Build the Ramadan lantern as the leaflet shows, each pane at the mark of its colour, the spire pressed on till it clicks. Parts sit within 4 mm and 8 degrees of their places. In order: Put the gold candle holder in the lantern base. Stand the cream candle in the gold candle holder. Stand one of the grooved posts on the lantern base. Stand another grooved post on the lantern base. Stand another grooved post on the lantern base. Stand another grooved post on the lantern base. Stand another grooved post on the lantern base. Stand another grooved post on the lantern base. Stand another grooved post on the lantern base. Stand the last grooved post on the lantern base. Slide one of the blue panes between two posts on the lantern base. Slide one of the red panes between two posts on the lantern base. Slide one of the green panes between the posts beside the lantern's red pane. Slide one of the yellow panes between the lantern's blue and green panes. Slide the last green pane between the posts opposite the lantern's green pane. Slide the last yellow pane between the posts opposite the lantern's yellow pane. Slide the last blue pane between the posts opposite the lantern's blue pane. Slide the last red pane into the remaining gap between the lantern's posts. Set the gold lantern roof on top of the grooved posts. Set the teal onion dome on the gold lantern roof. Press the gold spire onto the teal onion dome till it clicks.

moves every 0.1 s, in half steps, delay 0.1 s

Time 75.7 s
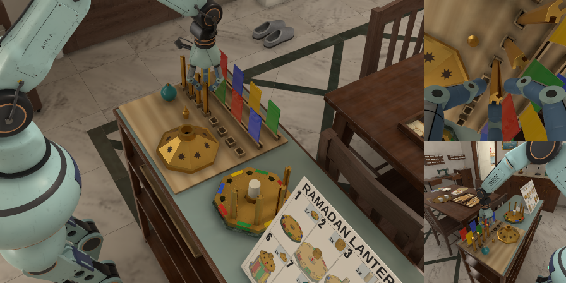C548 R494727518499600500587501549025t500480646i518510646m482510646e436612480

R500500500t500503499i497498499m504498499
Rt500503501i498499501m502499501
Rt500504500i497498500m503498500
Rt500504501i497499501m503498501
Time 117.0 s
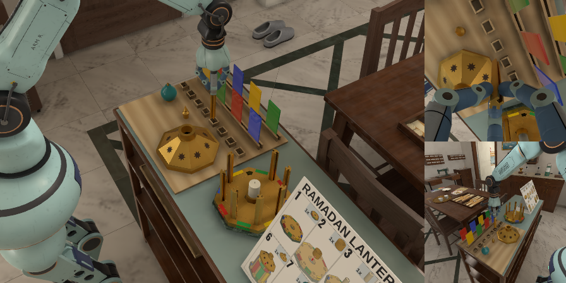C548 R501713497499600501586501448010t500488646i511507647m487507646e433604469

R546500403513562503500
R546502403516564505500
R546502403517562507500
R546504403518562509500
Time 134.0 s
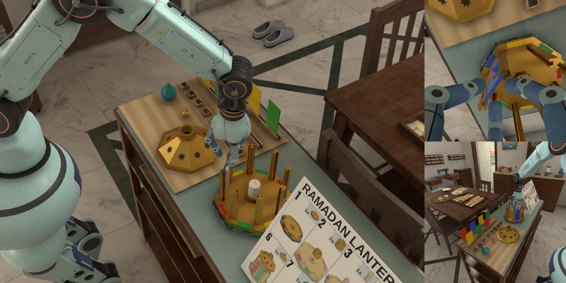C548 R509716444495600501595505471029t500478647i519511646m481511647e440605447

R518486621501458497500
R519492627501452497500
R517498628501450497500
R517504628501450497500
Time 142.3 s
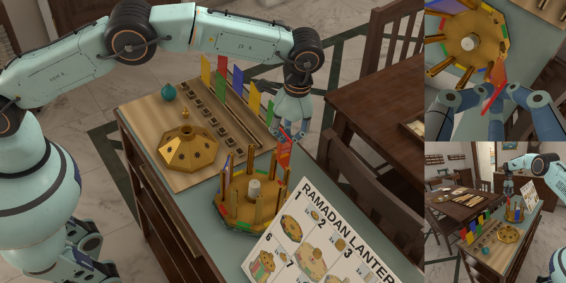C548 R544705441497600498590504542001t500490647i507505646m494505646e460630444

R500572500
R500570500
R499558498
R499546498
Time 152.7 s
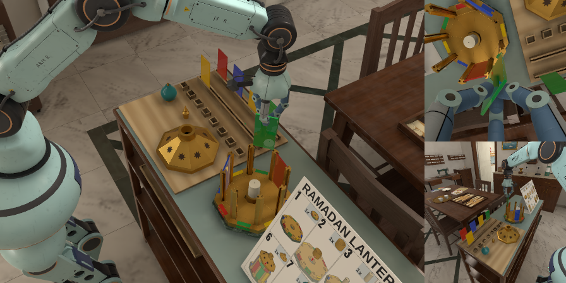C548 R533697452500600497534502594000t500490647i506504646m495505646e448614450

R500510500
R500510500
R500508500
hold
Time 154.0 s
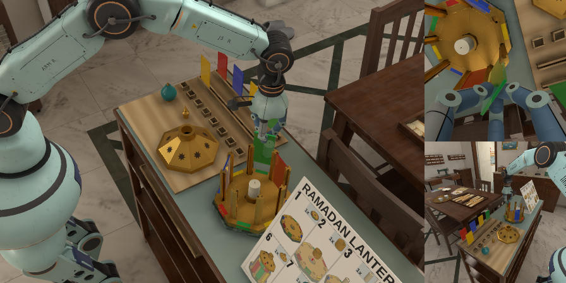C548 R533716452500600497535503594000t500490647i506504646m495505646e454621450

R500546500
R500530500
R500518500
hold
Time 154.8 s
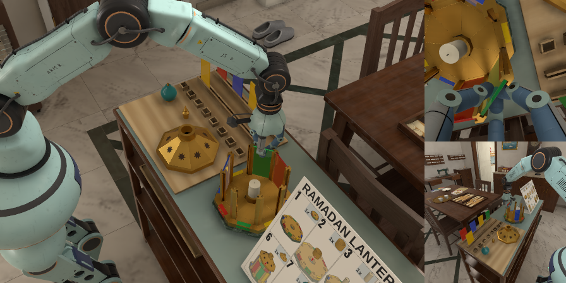C548 R533726451500600497535503594000t500490647i506504646m495505646e456624450

Rt500504498i496497498m504497498
R500500500t500499500i501500500m499500500
Rt500497500i503501500m497501500
Rt500495500i504502500m496502500
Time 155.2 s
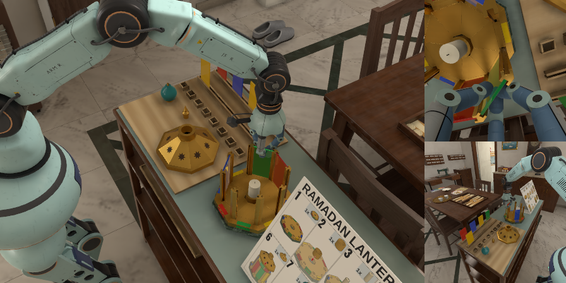C548 R533726451500600497535503594004t500488647i507505646m494505647e456624450

Rt500494499i506503500m492504499
Rm492503500
Rt500499499m495502500
Rt500501500
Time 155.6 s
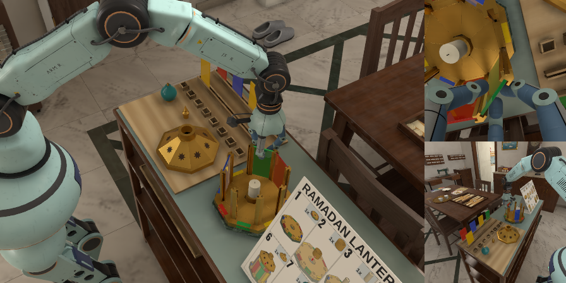C548 R533726451500600497535503594017t500482646i513508646m486509646e456624450

Ri501500500
hold
Ri501500500
hold
R500498500
R500484500
R499466503t500494500i506503500m494503500
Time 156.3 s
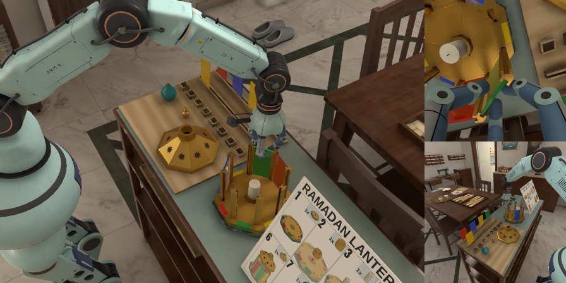C548 R533726451500600497535503594017t500483647i514508646m486509646e456624450

R495454512
R489452528
R478464560500506500500
R467476590502512499500t500499500
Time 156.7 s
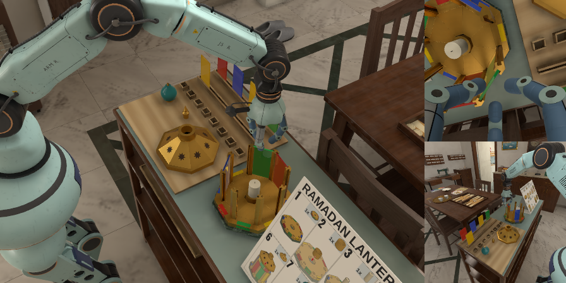C548 R532717454500600497535503594028t500478647i519511646m481511646e453619451

R461484605502518499500
R458490613500524500500
R457494615501526502500
R457496615503526501500
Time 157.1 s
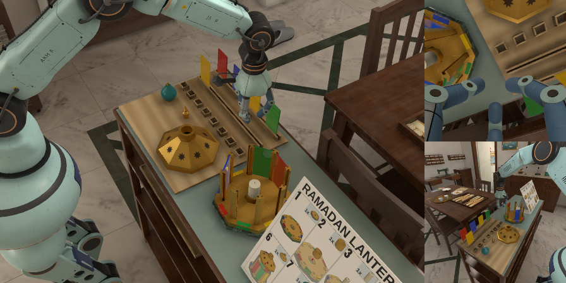C548 R522713479501600497549502587030t500477647i520511646m480512646e445614464

R455498616502526499500
R455500616502528499500
R456502618503528501500
R456504618503528501500
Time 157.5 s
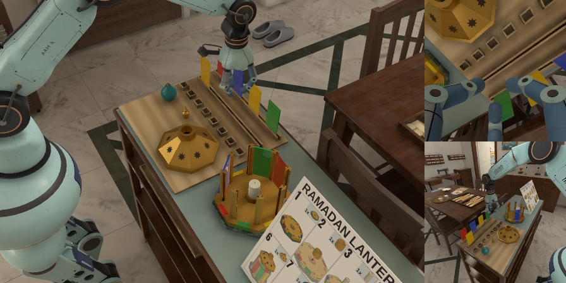C548 R514713502501600498564501577030t500477647i520511646m480512646e442613472

R458506617502526499500
R458506617504526498500
R457510615503526501500
R458514613503524501500
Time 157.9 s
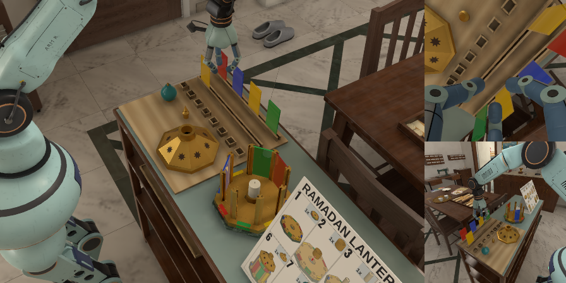C548 R504714527501600499578500562030t500477647i520511646m480512646e438616483

R463516597502518499500
R469518582502512499500
R479520557
R487524536503502501500
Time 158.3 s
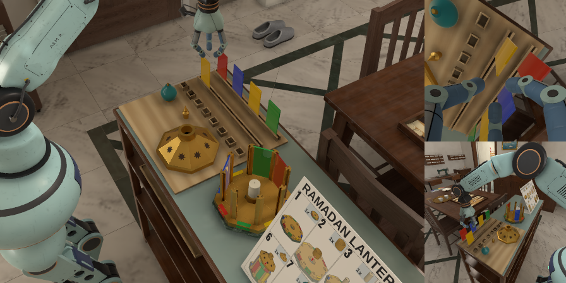C548 R496718551500600499586500550030t500477647i520511646m480512646e436625496

R495522516
R498520505
R500516500
R500514500
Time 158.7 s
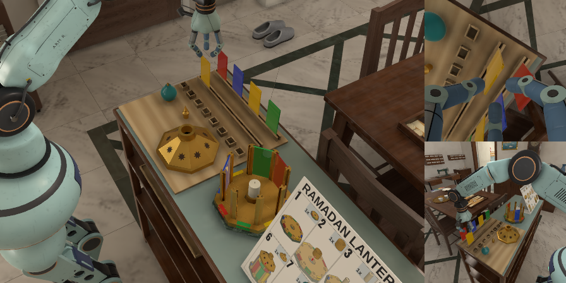C548 R494722554500600500587500550030t500477647i520511646m480512646e437627498

hold
hold
hold
R500520500
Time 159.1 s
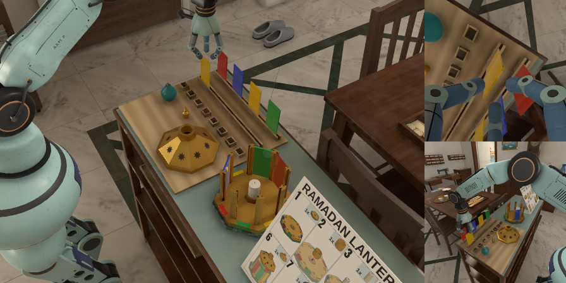C548 R494724554500600500587500550030t500477647i520511646m480512646e437627498

R500536500t500505500i496498500m504498500
R500536500
R500526500
R499516498t500502499i497498499m503498499
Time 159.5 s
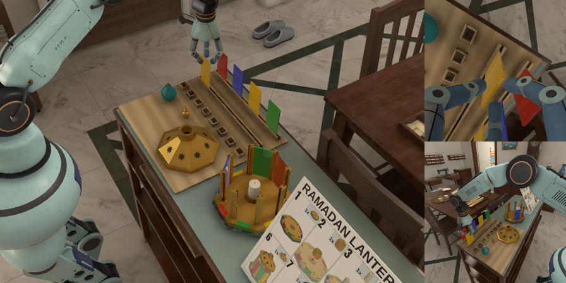C548 R494729554500600500587500550025t500480647i518510646m482511646e438630499

R500504500t500506498i492495497m508495497
Rt500502499i498499499m502499499
Rt500505498i495497497m505497497
Rt500502501i499500502m501500502
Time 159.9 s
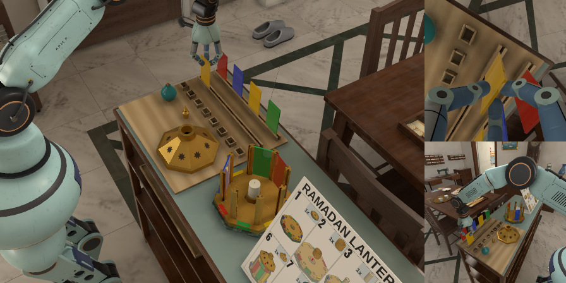C548 R494731554500600500587500550013t500485645i512507645m487507645e438630499

Ri499500502m500500502
Rt500501502m500500503
Rt500503501i497498501m503498501
Rt500504500i496497500
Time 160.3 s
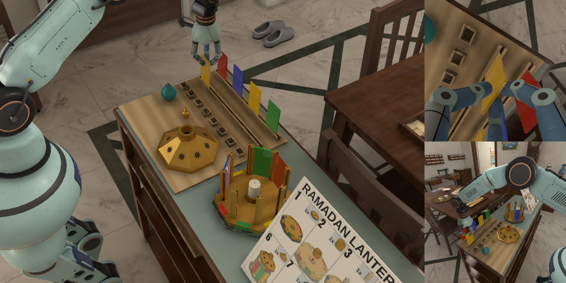C548 R494731554500600500587500550011t500487646i512507647m488507647e438630499

Rt500505500i496497500m505497500
Rt500500499i499499499m505497499
Rm506496499
Rt500504498i496497498m504497498
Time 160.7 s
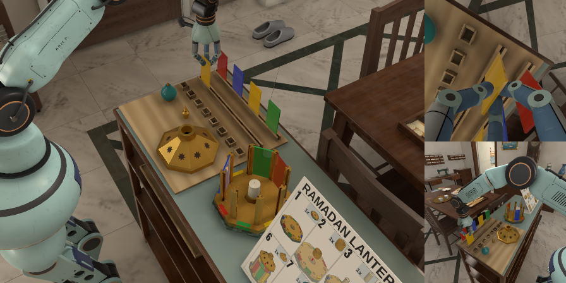C548 R494731554500600500587500550007t500489647i510506648m491506648e438630499

Rt500511496i490494495m508495495
Rt500516493i485491491m512492491
Rt500516492i484489489m514490489
Rt500514492m515489488
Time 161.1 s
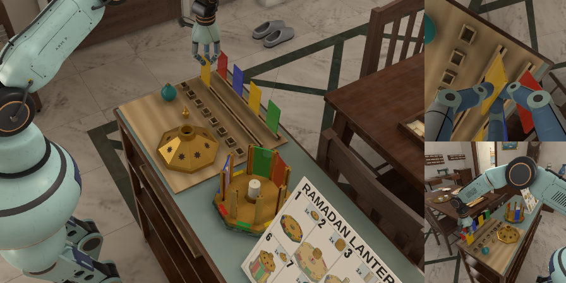C548 R494731554500600500587500550002t500490647i507506646m494506647e438630499

Rm515489489
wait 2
R500482500
R501464497
R504450480500502500500
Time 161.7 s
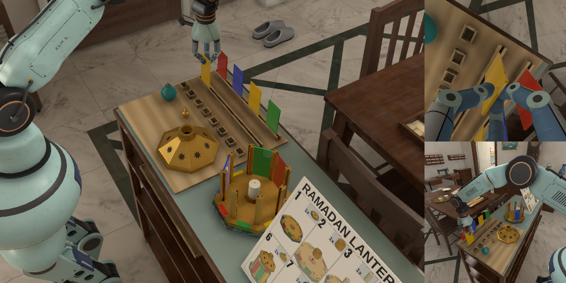C548 R494728554500600500587500550001t500491646i506505646m494505646e438629499

R508444458500508500500
R518442424500524500500
R523446394500540500500
R526450382498552501500
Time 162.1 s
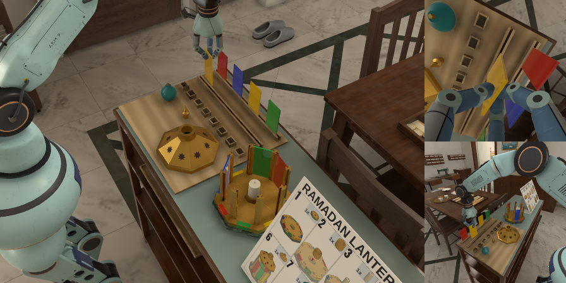C548 R498716538500600501594499534001t500491646i506505646m494505646e436617488

R527452379498562501500
R527456379498566501500
R526458377498566501500
R528460377498568501500
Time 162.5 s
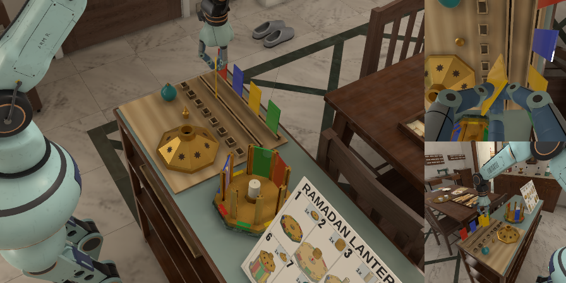C548 R503707515500600501600500493001t500491646i506505646m494505646e435609477

R529460374498568501500
R529462374497568499500
R529464374499566498500
R527468375499566498500
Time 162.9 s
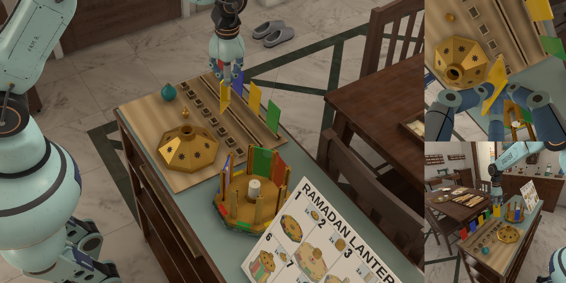C548 R510698484501600501580500440001t500491646i506505646m494505646e433602461

R528470377500564500500m514489490
R526476386498552501500
R524482396497540499500
R519492421497526499500
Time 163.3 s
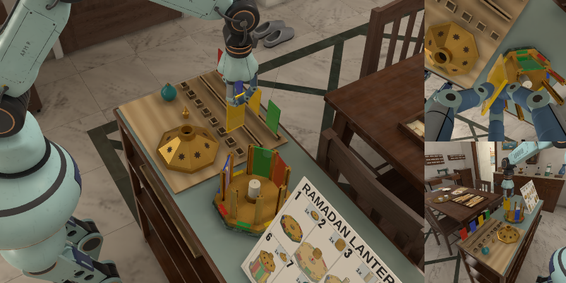C548 R515693462501600501552500415001t500491646i506505646m494505646e433601454

R513498445498514501500
R508504462
R505510475499502498500
R503512487
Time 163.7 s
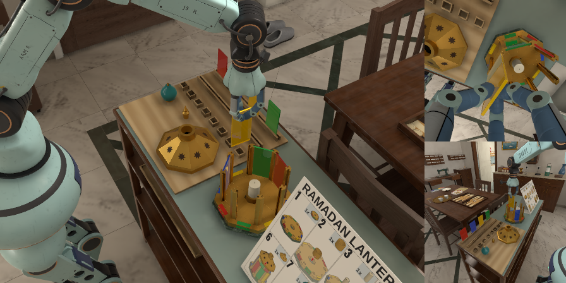C548 R518693450501600500544500410001t500491646i506505646m494505646e435602449

R501512497
hold
hold
R500500500
